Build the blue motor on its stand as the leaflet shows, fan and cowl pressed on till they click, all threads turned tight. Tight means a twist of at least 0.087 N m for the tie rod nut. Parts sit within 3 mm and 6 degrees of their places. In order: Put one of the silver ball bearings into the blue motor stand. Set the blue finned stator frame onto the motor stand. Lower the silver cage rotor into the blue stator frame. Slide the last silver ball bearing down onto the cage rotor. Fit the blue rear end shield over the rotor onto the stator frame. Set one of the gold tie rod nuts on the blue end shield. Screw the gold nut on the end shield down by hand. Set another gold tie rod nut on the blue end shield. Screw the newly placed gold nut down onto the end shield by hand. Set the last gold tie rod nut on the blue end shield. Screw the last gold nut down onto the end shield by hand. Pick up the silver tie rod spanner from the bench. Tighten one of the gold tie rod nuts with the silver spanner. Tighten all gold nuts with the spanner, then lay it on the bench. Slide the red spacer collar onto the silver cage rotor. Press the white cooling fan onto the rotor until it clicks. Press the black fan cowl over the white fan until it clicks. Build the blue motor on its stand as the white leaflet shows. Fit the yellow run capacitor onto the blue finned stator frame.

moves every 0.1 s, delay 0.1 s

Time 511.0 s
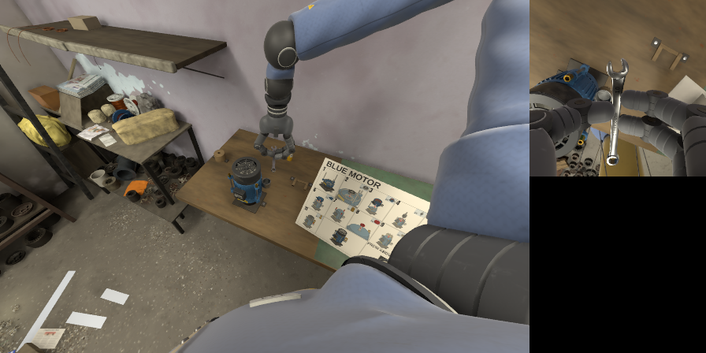C549 R512627381500600499600500491004t500485659i515512660m485511660e612500364 E480549

R541524523501505500500
R543524519502505500500e541538491
R545524517501504499500e540540490
R545524517501504499500e534532488
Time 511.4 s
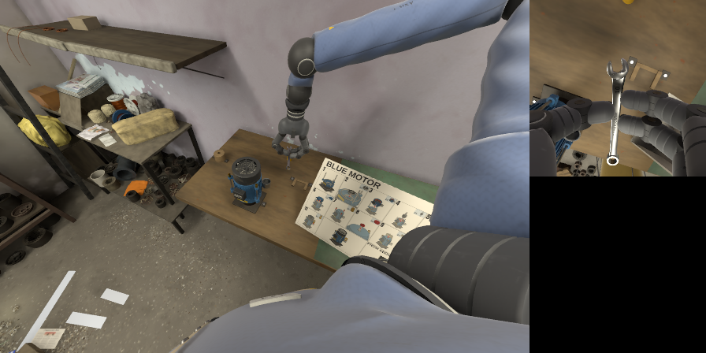C549 R530637391499600499599501484004t500485659i515512660m485511660e628515360 E480549

R544524518501505499500e531525486
R543523516501505499500e529523485
R544523514501505499500e530523483
R546522510501505499500e534533480
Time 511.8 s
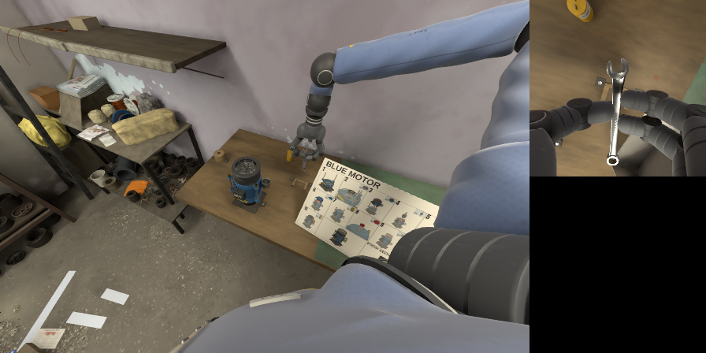C549 R549648399500600499597500477004t500485659i515512660m485511660e641524353 E480549

R547521502501505499500e538536475
R548520492501505499500e536530471
R546517484501504500500
R544515477500504500500e539533460
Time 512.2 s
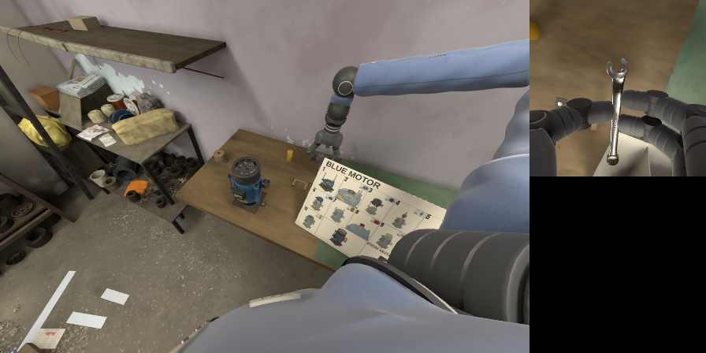C549 R570658399500600500595500470004t500485659i515512660m485511660e657538340 E480549

R545514474500505499500e538535457
R545515474500505499500
R542516475500504499500
R540516475500504499500
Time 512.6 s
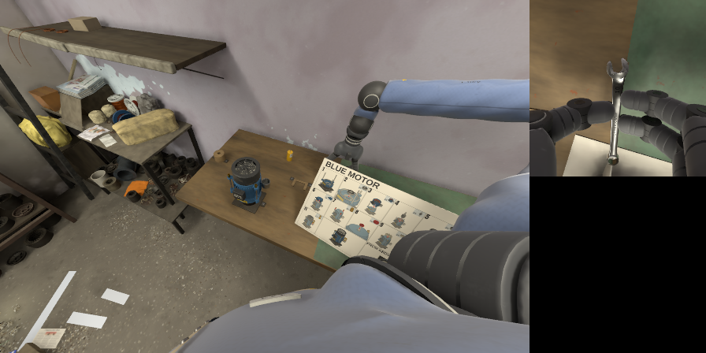C549 R590666388499600500593501464004t500485659i515512660m485511660e672552321 E480549

R532520480500504499500
R522525487500504499500
R511524493
R503518497500501500500
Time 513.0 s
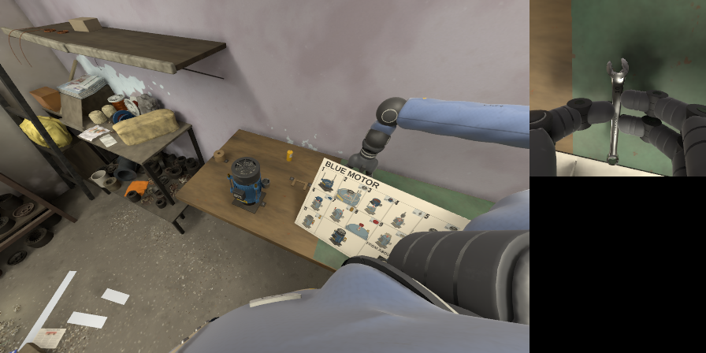C549 R602676381500600500591500458004t500485659i515512660m485511660e677558312 E480549

R499510499
hold
hold
R499498498501500500500
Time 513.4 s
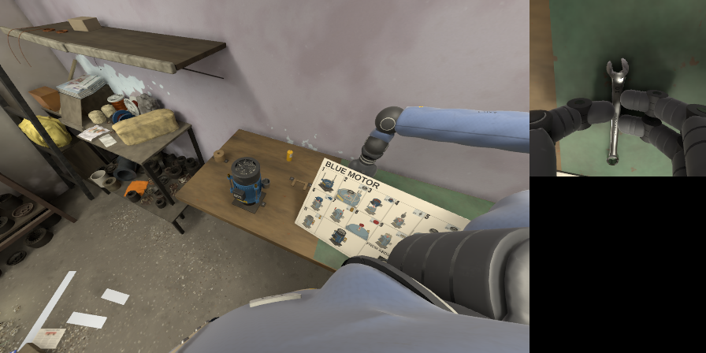C549 R603681381500600500591500458004t500485659i515512660m485511660e677559312 E480549

hold
hold
R499499500
R498500501
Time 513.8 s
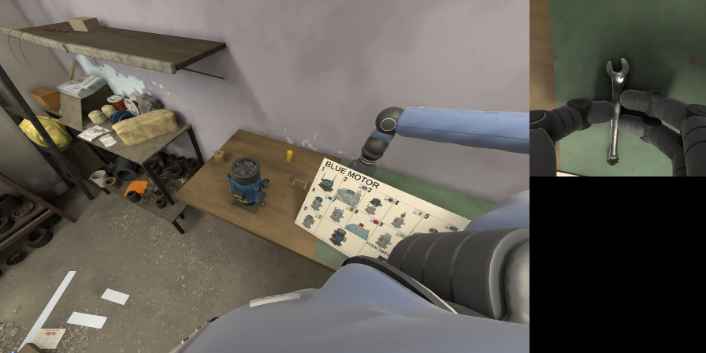C549 R603681381500600500591500458004t500485659i515512660m485511660e677559312 E480549

R497500501e499502503
R498500501e499502503
R498500502e499501503
R498500502e498499503
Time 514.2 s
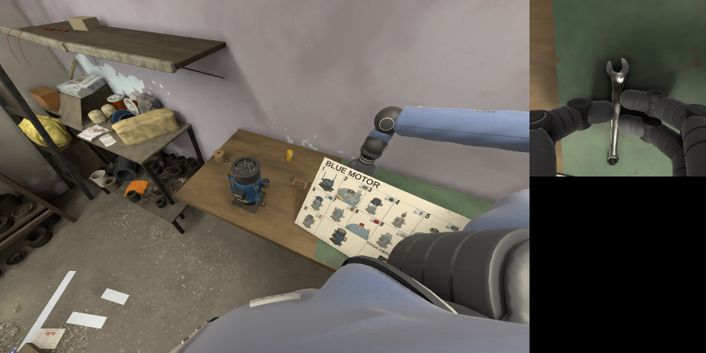C549 R602681382500600500591500458004t500485659i515512660m485511660e676558313 E480549

R498501500e499500502
R499501499e500501501
R499501499e500501500
R499501499i500496498m500499500e500501500
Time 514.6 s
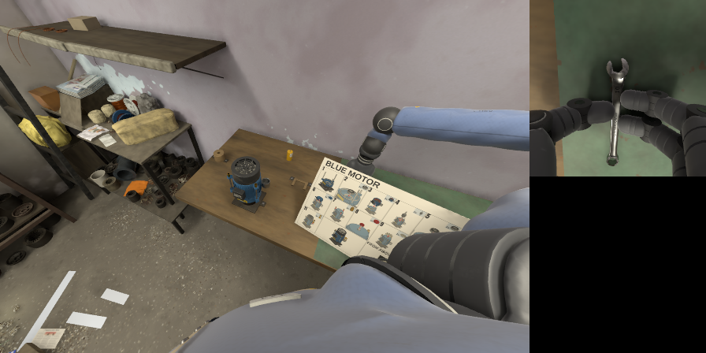C549 R602682382500600500591500458004t500485659i515512660m485511660e676558314 E480549

R500498499
hold
hold
hold
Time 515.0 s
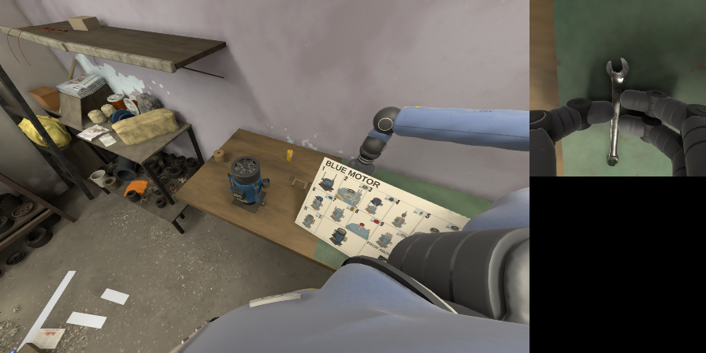C549 R602682382500600500591500458004t500485659i515512660m485511660e676558314 E480549

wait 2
R499499499t500502499i500498499
Rt500501500i500499500m500499500
Rt500499500i500501500m500501500
Rt500497500i500503500m500503500
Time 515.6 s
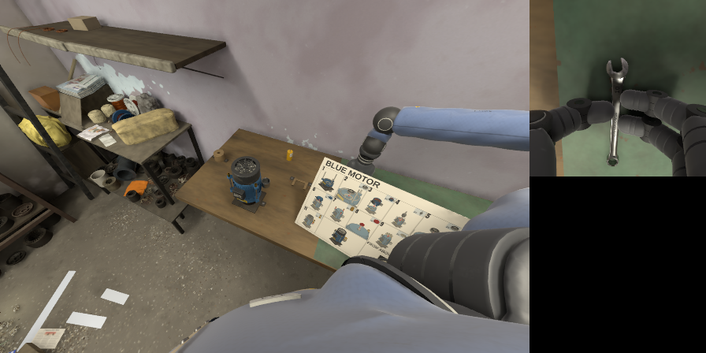C549 R602682382500600500591500458004t500485659i515512661m485511660e676558314 E480549

Rt500496500i500504500m500505500
R499498499t500493500i500508500m500509500
Rt500491500i500511500m500512500
hold
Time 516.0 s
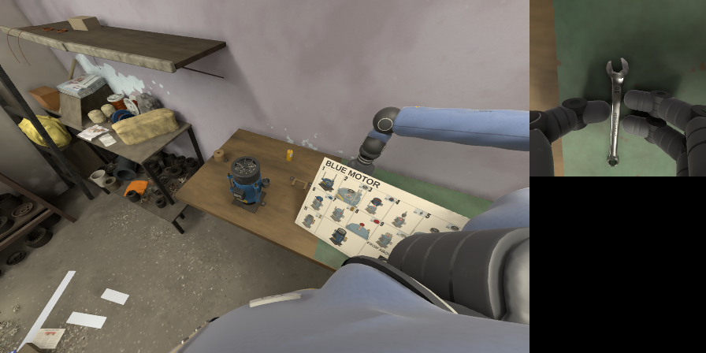C549 R602682382500600500591500458020t500478659i515520660m485519660e676558314 E480549

hold
hold
hold
hold
R499497499
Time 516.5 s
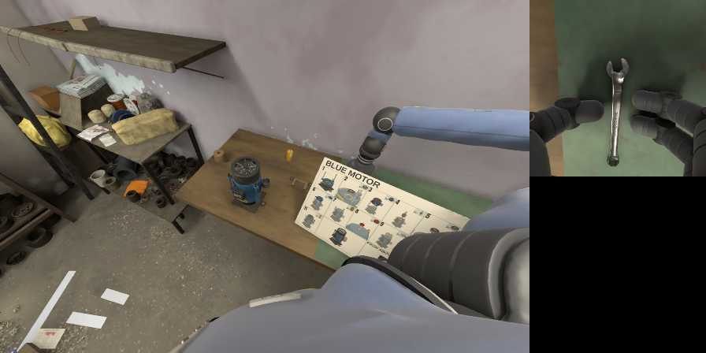C549 R602682382500600500591500458029t500473659i515525660m485525660e676558314 E480549

R499492499
R500487499
R500487498
R499490498
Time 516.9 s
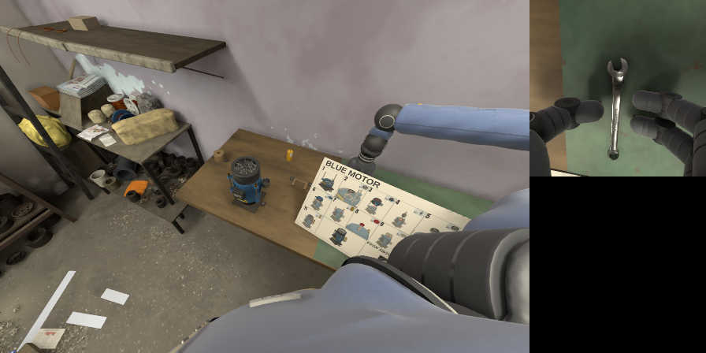C549 R602678382500600500591500458029t500473659i515525660m485525660e676558313 E480549

R499494499
hold
hold
hold
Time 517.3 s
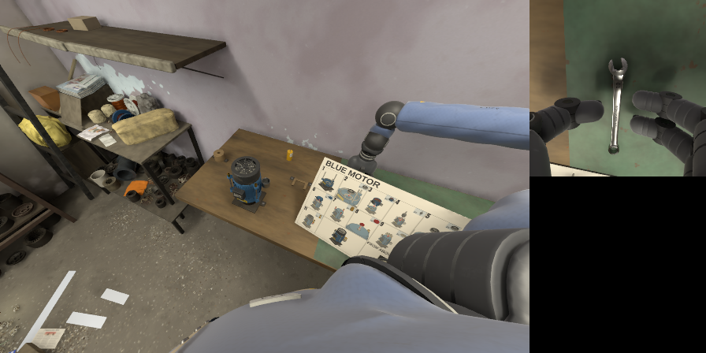C549 R602677383500600500591500458029t500473659i515525660m485525660e676558313 E480549

Rt500499501i500501501m500501501
Rt500488511i500512510m500512511
Rt500468519i500535519m500535519
Rt500447517i500553517m500553517
Rt500450507i500546507m500546507
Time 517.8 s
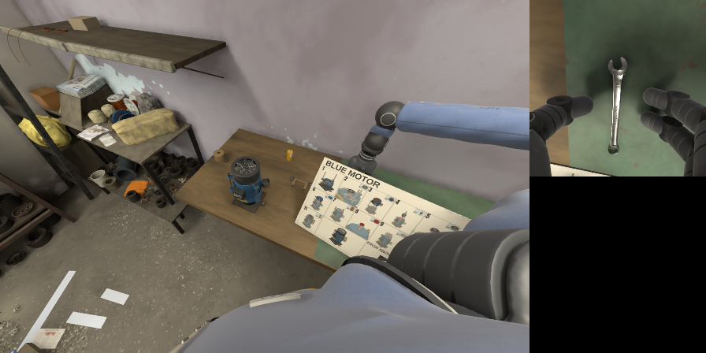C549 R601677383500600500591500458094t500442678i515558680m485558679e676558313 E480549

hold
Rt500486496i500515497m500515497
Rt500495498
R499498498
